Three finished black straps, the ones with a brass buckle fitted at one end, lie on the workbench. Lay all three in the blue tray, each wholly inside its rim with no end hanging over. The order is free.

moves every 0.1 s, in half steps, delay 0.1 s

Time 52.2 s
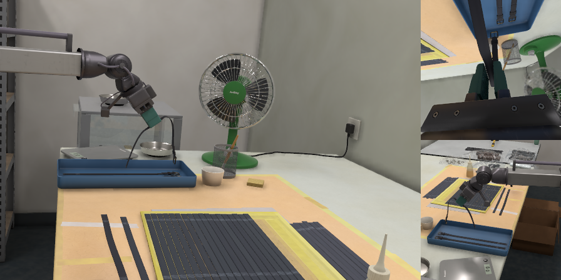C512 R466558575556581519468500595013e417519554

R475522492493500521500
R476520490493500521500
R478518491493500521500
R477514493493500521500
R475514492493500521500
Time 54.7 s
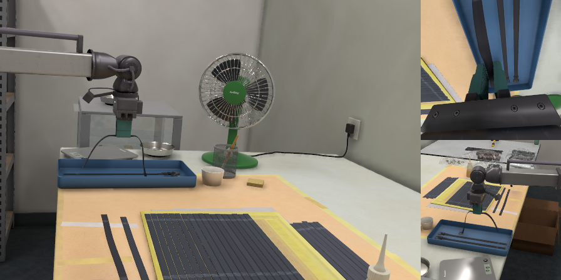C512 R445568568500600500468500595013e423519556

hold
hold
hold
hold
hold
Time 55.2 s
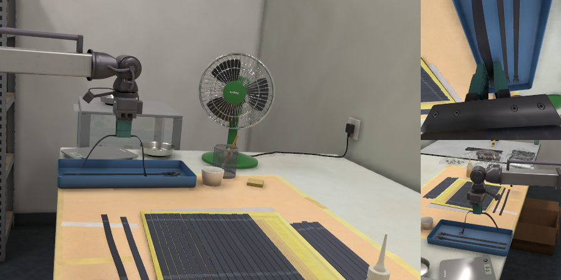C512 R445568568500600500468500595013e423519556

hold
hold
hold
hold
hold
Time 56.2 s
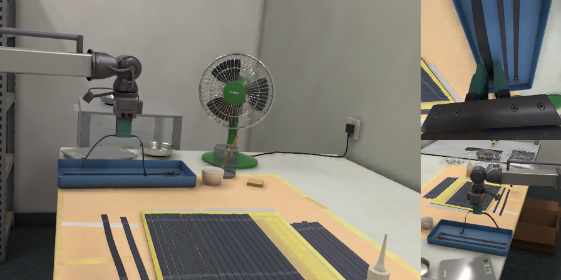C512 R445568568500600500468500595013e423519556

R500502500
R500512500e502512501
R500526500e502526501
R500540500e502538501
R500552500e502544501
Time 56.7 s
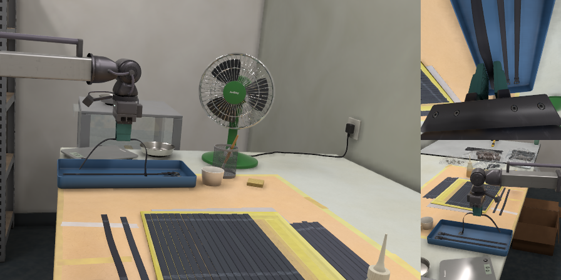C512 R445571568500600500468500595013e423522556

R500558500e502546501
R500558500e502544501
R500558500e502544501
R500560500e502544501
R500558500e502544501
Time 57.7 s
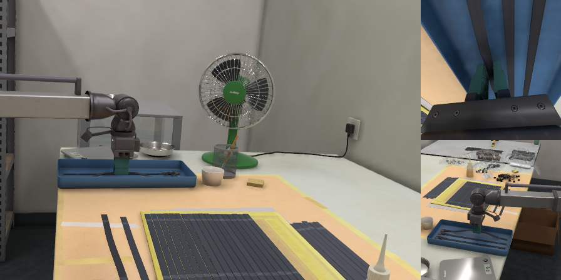C512 R445596568500600500468500595013e423546556

R500522500e502522501
hold
hold
hold
hold
R500500500500500500513
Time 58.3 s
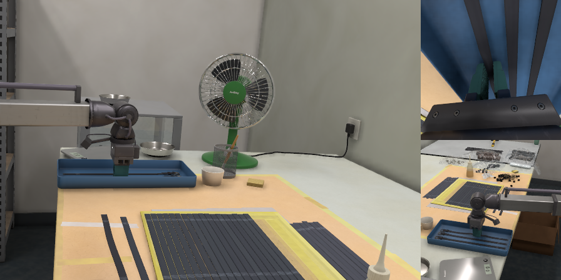C512 R445600568500600500468500595013e423552556

hold
hold
hold
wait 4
R500498500
R500486500e502486501
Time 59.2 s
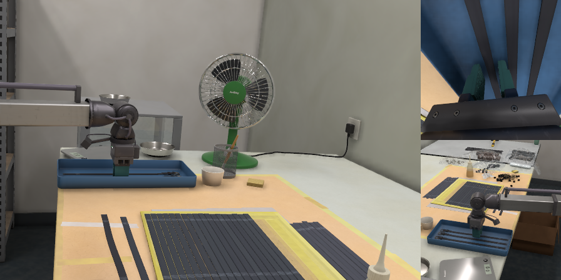C512 R445600568500600500468500595026e423552556

R500470500e502470501
R500454500e502458501
R500444500e502454501
R500440500e502454501
R500442500e502454501
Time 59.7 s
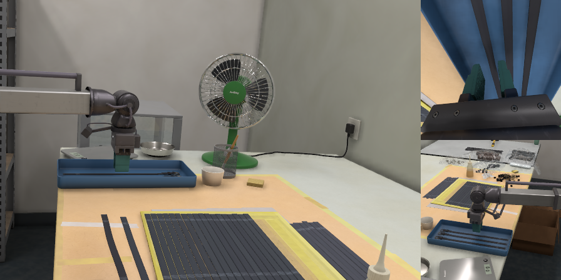C512 R445592568500600500468500595026e423544556

R500444500e502454501
R500452500e502456501
R500468500e502468501
hold
hold
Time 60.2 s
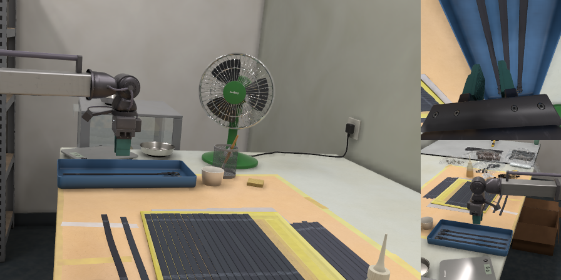C512 R445581568500600500468500595026e423532556

hold
hold
R479500493500500500540
R456500486500500500540
R431498478500500500540
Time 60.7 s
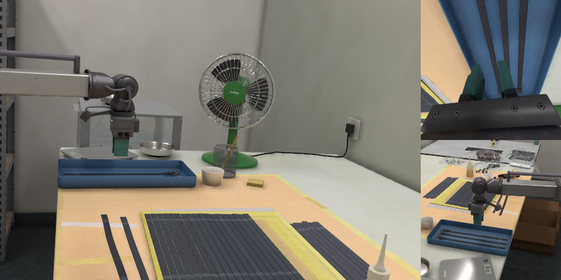C512 R444581568500600500468500595026e422532556

R417500471499500502540
R407500468499500502532
R409500470
R418500474500500500500
R430500477
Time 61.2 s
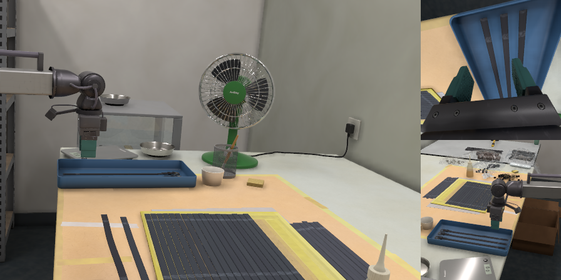C512 R421581560500600500468500595069e401532548

R445500482
R462500488
R481500494
hold
hold
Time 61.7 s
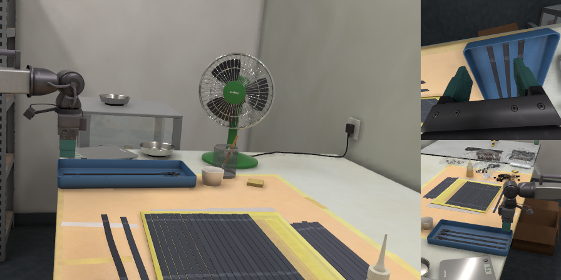C512 R410581556500600500468500595070e388532543

hold
hold
hold
hold
hold
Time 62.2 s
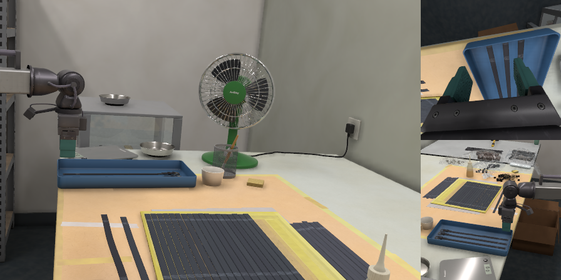C512 R410581556500600500468500595070e388532543

hold
hold
hold
hold
hold
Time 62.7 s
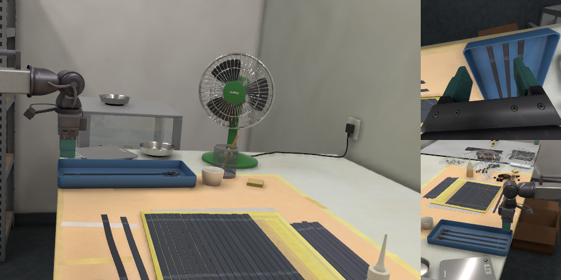C512 R410581556500600500468500595070e388532543

done
